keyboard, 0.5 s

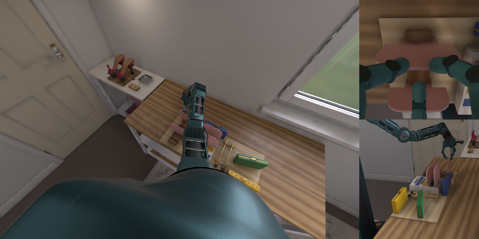R 58 691 551, 0 100 -1, 47 0 -88, 28, tips 0 -22 152, 20 11 152, -19 11 152. Base. Camera 1620, 0 83 56, 100 0 0

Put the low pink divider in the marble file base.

> a1 f6 w1
